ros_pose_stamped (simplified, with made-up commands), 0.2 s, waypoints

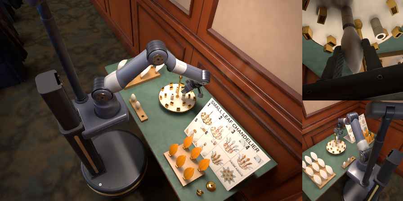R 571 -99 133, -9 47 -88, -98 -20 -1, 34. Base. Camera -55 -752 1096, 31 55 -78, 88 -48 1
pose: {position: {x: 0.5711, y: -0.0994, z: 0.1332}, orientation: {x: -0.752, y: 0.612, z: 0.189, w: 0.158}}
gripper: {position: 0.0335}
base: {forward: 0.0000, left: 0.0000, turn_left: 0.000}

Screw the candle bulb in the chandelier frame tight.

pose: {position: {x: 0.5694, y: -0.0994, z: 0.1327}, orientation: {x: -0.608, y: 0.756, z: 0.152, w: 0.190}}
gripper: {position: 0.0196}
base: {forward: 0.0000, left: -0.0001, turn_left: 0.000}
